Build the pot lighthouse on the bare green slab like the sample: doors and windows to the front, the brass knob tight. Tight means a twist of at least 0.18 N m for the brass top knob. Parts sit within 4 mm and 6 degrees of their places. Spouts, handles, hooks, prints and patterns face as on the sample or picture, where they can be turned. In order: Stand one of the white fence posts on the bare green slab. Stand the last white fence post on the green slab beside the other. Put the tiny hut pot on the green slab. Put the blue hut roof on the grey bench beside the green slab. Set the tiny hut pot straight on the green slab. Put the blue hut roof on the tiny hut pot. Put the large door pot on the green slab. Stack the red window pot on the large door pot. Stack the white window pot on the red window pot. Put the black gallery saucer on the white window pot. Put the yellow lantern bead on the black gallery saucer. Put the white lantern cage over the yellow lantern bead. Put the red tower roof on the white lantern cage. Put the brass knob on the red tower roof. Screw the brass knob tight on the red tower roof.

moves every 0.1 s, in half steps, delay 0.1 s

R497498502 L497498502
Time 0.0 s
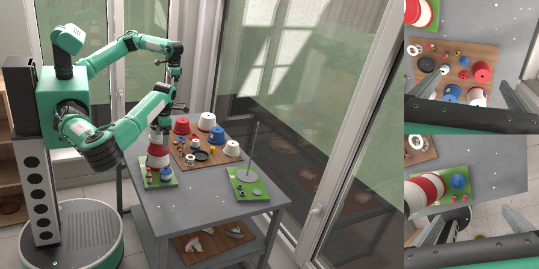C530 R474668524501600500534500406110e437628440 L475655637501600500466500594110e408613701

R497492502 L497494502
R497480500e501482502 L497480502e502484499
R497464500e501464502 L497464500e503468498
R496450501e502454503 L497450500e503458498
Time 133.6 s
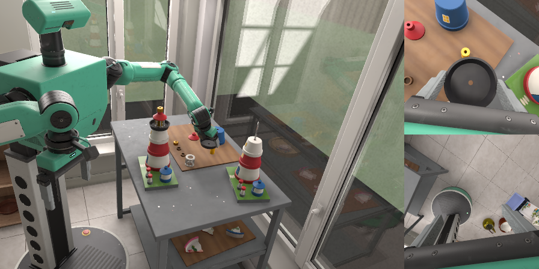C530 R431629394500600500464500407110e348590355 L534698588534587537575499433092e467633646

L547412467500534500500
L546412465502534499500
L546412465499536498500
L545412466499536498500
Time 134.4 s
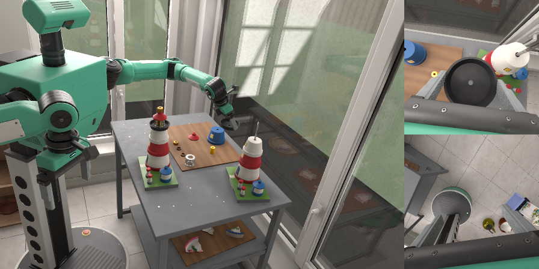C530 R431629394500600500464500407110e348590355 L554661573547587515532499405092e474627640

L540418470500532497500
L532430473499528498500
L524446479500522500500
L513466488500514500500
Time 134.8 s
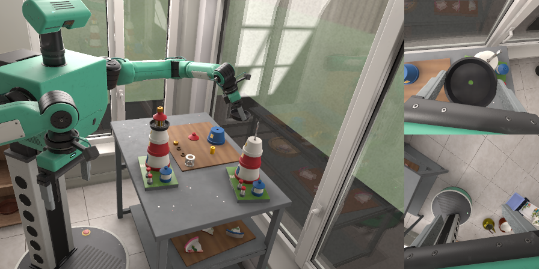C530 R431629394500600500464500407110e348590355 L561646567550586505511499401092e479625636

L505484496
hold
hold
hold
hold
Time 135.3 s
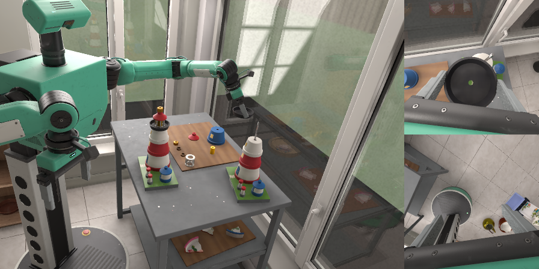C530 R431629394500600500464500407110e348590355 L562644567550586504509499400092e480625635

L518498491
L540498480
L560500470
L569500465
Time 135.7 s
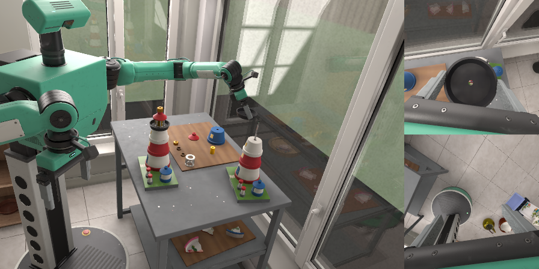C530 R431629394500600500464500407110e348590355 L570645563550587504509499400092e485626629

L560500470
L544500479500500497500
L523504490
L506510498
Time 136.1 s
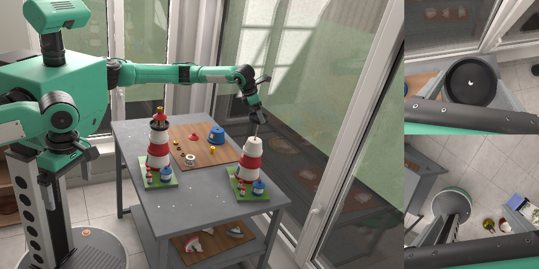C530 R431629394500600500464500407110e348590355 L581646558550586504509499400092e491626621

L500518500
L498522501
L498534501
L498546501
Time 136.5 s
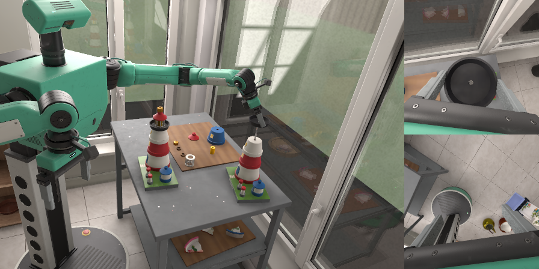C530 R431629394500600500464500407110e348590355 L581651558550586504509499400092e491628621

L497562500
L497574502e494520505
L498568501
L498550501
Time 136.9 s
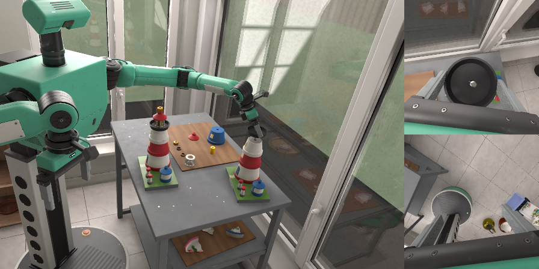C530 R431629394500600500464500407110e348591355 L581666558550586504509500400092e489633622

L497532500
L497520502
L497508500
hold
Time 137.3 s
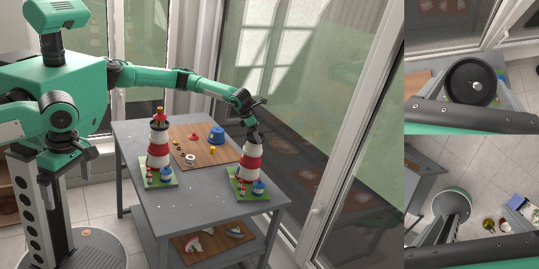C530 R431629394500600500464500407110e348591355 L581671558551586504509500400092e488634623

hold
hold
L498498501
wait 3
L498498501500500500517
